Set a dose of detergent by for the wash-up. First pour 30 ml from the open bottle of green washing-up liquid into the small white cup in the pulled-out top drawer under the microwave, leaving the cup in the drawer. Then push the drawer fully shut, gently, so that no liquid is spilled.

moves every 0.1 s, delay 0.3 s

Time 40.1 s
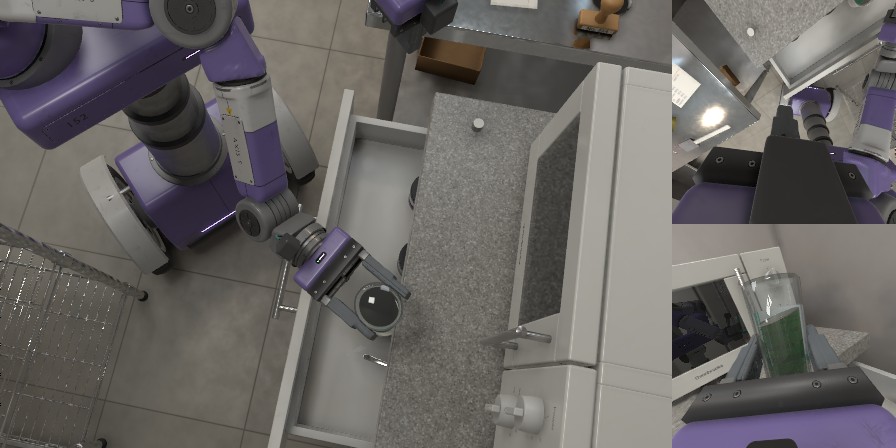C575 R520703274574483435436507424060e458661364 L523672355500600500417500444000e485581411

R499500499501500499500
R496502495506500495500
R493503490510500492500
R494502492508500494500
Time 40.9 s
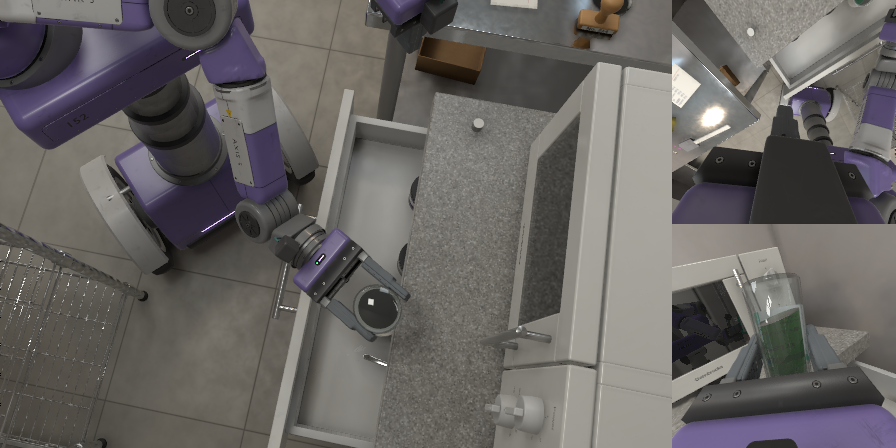C575 R519703272573484434436518425060e459660362 L523672355500600500417500444000e485581411

hold
hold
hold
hold
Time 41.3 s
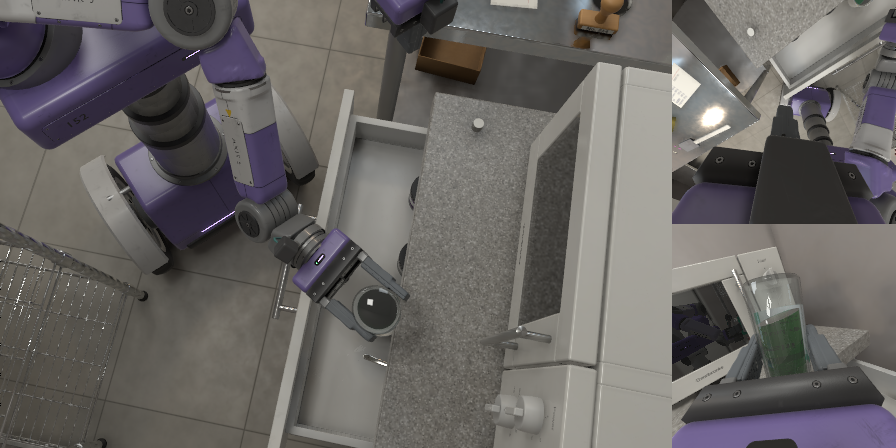C575 R519703272573484434436518425060e459660362 L523672355500600500417500444000e485581411

hold
hold
hold
hold
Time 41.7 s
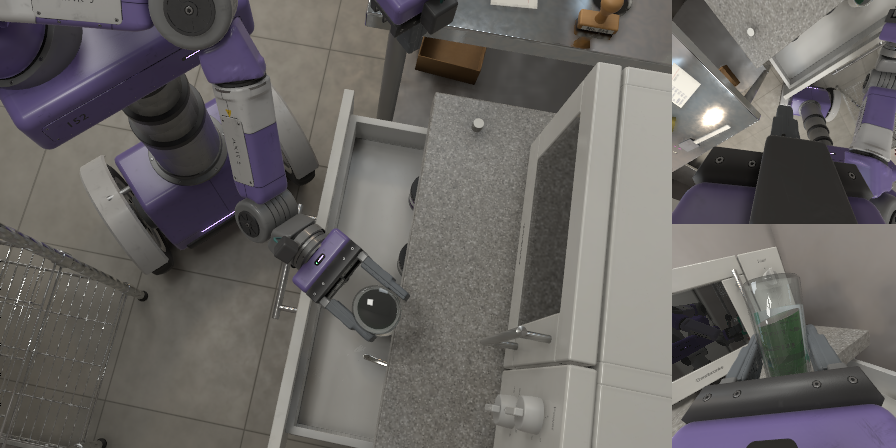C575 R519703272573484434436518425060e459660362 L523672355500600500417500444000e485581411

hold
hold
hold
hold
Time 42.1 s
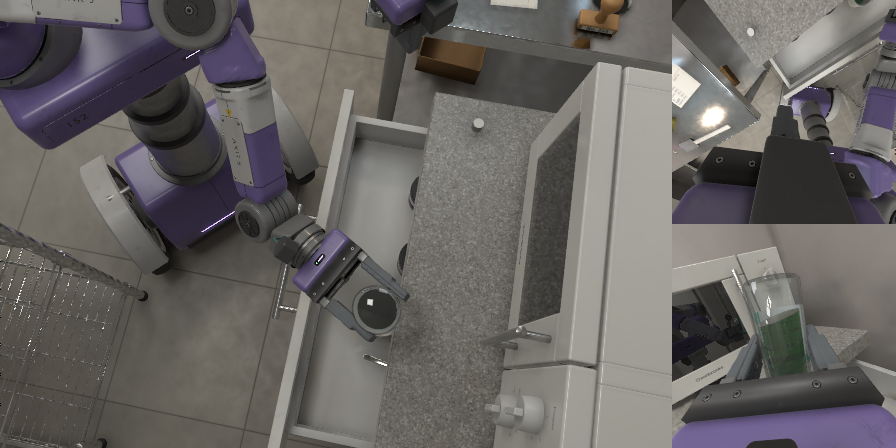C575 R519703272573484434436518425060e459660362 L523672355500600500417500444000e485581411

hold
hold
hold
hold
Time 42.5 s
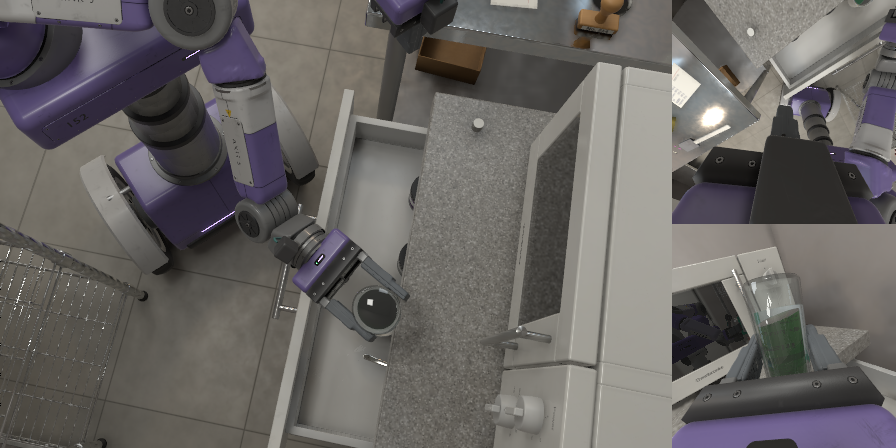C575 R519703272573484434436518425060e459660362 L523672355500600500417500444000e485581411

hold
R505497506494500505500
R509496511488500509500
R507496509491500507500
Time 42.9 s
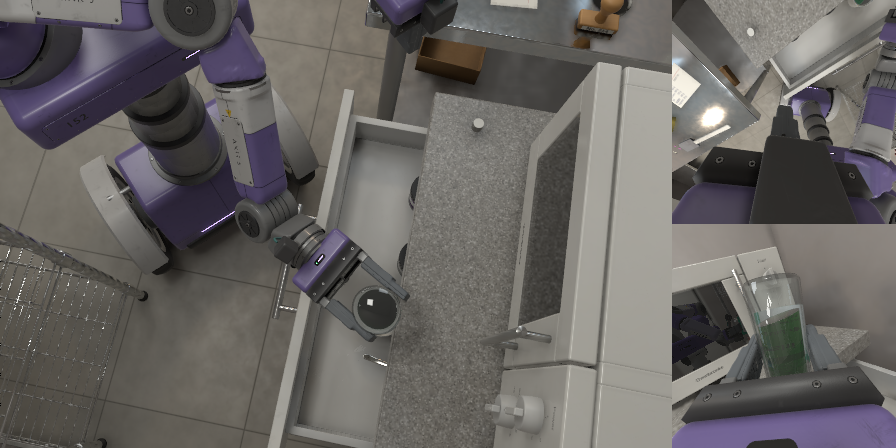C575 R519703272573484434436518425060e459660362 L523672355500600500417500444000e485581411

R502498503
hold
hold
hold
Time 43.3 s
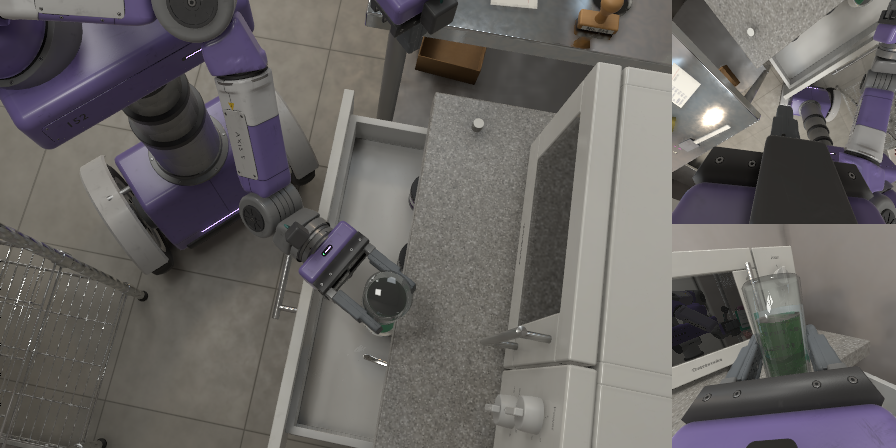C575 R521702275575483436435503424060e458661365 L523672355500600500417500444000e485581411

hold
hold
hold
hold
